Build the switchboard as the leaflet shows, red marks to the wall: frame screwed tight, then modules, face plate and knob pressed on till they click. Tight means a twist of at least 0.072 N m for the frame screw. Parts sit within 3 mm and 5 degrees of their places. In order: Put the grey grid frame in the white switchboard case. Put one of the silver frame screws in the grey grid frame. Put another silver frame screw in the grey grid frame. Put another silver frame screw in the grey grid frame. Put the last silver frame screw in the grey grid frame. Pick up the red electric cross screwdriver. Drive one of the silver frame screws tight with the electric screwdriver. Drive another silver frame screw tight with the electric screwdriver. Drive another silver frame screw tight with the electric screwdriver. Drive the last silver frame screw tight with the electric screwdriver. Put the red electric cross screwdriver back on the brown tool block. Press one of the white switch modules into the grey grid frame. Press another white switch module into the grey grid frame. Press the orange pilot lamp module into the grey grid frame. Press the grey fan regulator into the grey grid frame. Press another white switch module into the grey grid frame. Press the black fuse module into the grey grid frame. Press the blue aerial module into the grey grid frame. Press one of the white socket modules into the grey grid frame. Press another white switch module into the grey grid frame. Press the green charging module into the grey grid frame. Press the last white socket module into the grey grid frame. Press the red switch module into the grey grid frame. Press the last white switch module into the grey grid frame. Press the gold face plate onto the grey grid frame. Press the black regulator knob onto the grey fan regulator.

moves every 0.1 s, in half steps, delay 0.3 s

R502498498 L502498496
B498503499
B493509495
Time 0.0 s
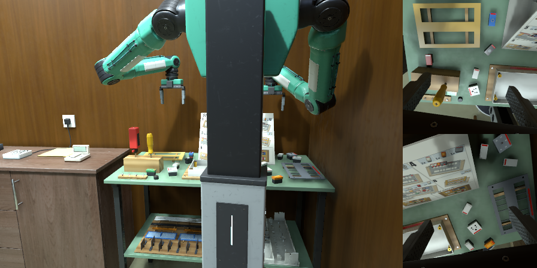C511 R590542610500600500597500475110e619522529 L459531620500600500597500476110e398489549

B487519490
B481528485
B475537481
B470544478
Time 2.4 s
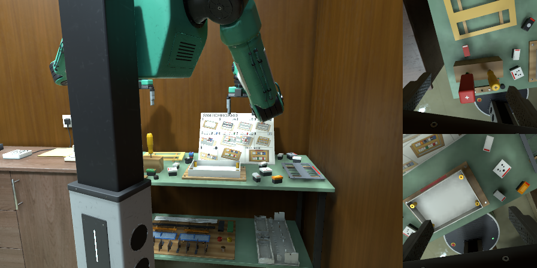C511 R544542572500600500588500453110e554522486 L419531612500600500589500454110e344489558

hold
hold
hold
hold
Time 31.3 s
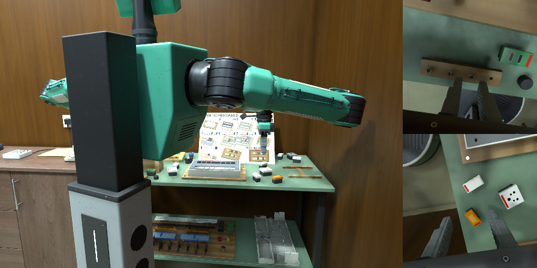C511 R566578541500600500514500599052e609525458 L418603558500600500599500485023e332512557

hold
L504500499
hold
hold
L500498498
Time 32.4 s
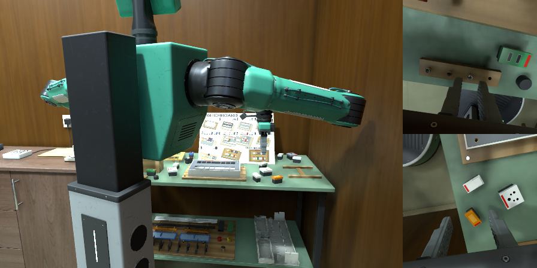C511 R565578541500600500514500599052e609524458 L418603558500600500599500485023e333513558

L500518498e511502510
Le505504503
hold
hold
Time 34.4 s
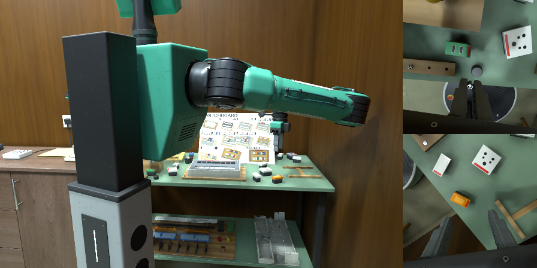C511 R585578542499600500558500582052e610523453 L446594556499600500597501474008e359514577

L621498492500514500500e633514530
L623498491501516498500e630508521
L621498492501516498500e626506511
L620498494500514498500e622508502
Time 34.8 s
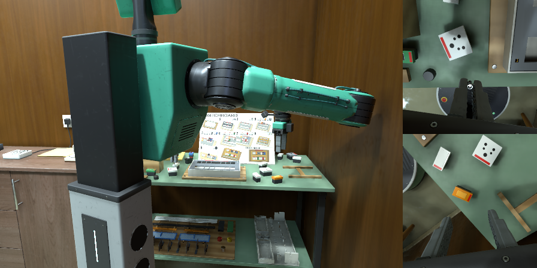C511 R585578541500600500559500581052e611523451 L471594555499600500593501464008e387517586

L620498494500514498500e620510494
L620498494501514498500e618510487
L620498494501516498500e613506482
L619498492500516498500
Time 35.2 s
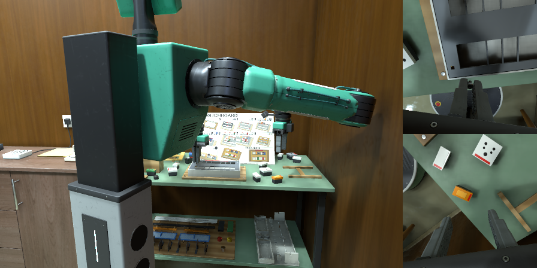C511 R585578541500600500559500581052e611523451 L497594553499600499589500454008e413519587

L620498494500514498500
L612498494502514500500
L600500495501512498500
L569510496501508498500e564506468
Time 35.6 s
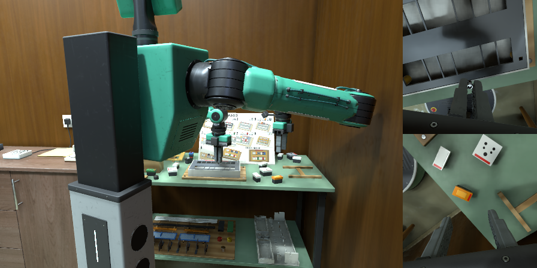C511 R586578540500600500559500581052e611523451 L523594552499600499583500445008e436520581

L535520500501504498500
L511516502
hold
L496500501
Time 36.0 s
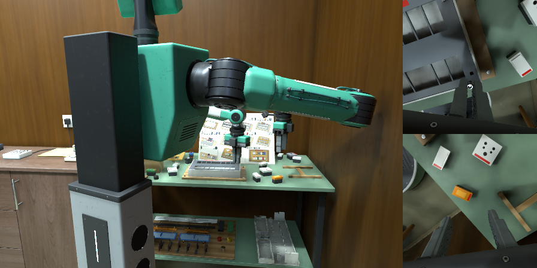C511 R586578540499600500559500581052e611523451 L539596551500600500580500440008e451522575

hold
hold
hold
R496498501
R494498501 L496498499
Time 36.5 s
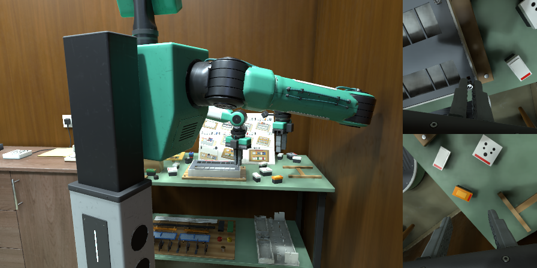C511 R586578540499600500559500581052e611523451 L539597551500600500580500440008e451522575

hold
L496498501
hold
hold
L496504499
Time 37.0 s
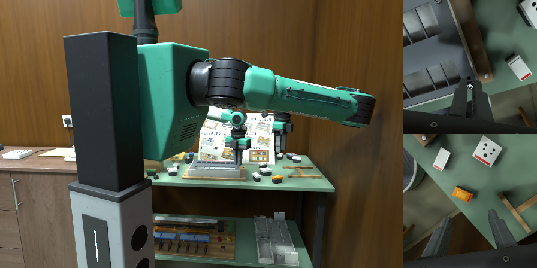C511 R585578541499600500559500581052e611523451 L539597551500600500580500440008e450522575

L496512499
L496516499
L496514499
L498512499
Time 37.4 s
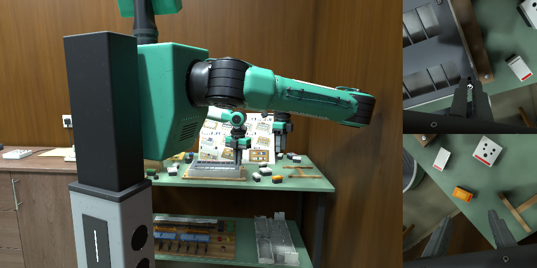C511 R585578541499600500559500581052e611523451 L538598551500600500580500440008e450523575

L498510500
hold
hold
hold
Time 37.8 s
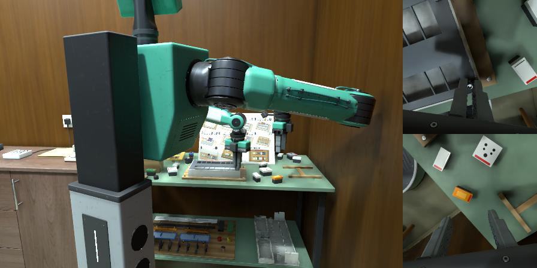C511 R585578541499600500559500581052e611523451 L538601551500600500580500440008e450525574

L498498499500502500515
hold
L498498499500500500500
hold
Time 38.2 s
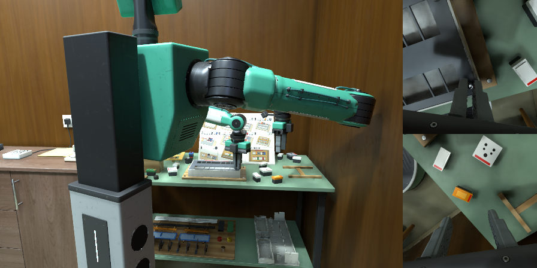C511 R585578541499600500559500581052e611523451 L538602551500600500579500439012e450525574

L496486499
L491466498
L467458502500496500500
L429468504500492500500e442478532
L395482506500488500500e409482542
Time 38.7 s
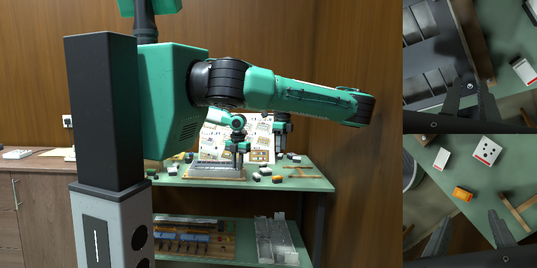C511 R585578541499600500559500581052e611523451 L538600551500600500579500439023e450524575

L376492507500486500500e396490539
L370498506500486500500e388496532
L370498506499486502500e385494527
L370500506499486502500e383496519
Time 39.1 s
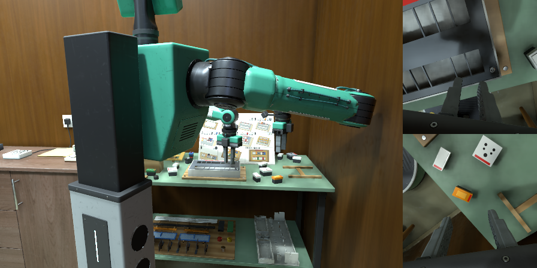C511 R585578541499600500559500581052e611523451 L522595552500600500583500444023e433520583

L370498506500486500500e378492512
L368500507500486500500
L368500507499486502500
L368500507499484502500
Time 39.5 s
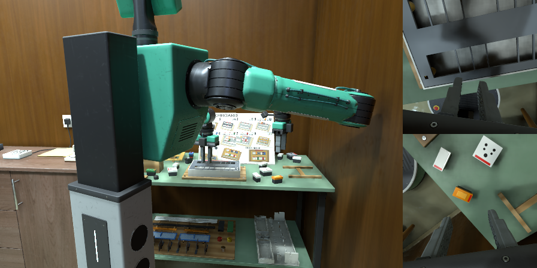C511 R585578541499600500559500581052e611523451 L496594554500600500588500453023e408518587

L370498506500484500500
L369500504500486500500e367484466
L372500506500486502500e369480457
L372498506500486502500e372480444
